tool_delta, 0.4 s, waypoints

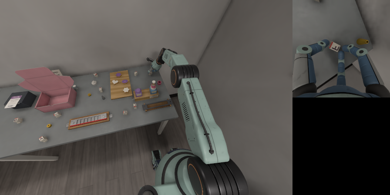R 56 656 736, -34 88 33, 70 0 72, 28, tips 0 -43 147, 10 6 147, -10 6 147. Base. Head -6 57. Camera 700, 0 84 54, 100 0 0

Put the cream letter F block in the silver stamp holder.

R494498512500500500501t500500500i501500500m499500500
